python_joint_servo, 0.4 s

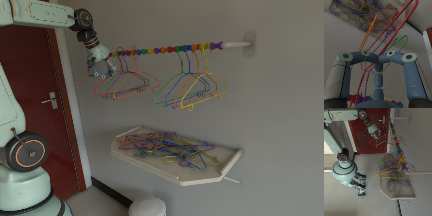R joints -8 -24 107 -2 60 -83, 369 42 405, 46 5 -89, -2 100 5, 0, tips 0 -8 132, 6 6 133, -5 6 132. Torso joints 247. Base. Camera -181 -710 490, 74 62 -27, 63 -78 -7
arm.servo_j([-0.133, -0.419, 1.864, -0.034, 1.055, -1.446])
arm.gripper.move(0.000)
arm.move_thumb(0.000, -0.008, 0.132)
arm.move_index(0.006, 0.006, 0.133)
arm.move_middle(-0.005, 0.006, 0.132)
torso.move(0.247)
base.move(0.000, 0.000, 0.000)

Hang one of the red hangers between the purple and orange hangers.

arm.servo_j([-0.112, -0.306, 1.718, -0.020, 1.082, -1.470])
arm.gripper.move(0.010)
arm.move_thumb(0.000, 0.007, 0.119)
arm.move_index(-0.014, -0.007, 0.111)
arm.move_middle(0.014, -0.008, 0.111)
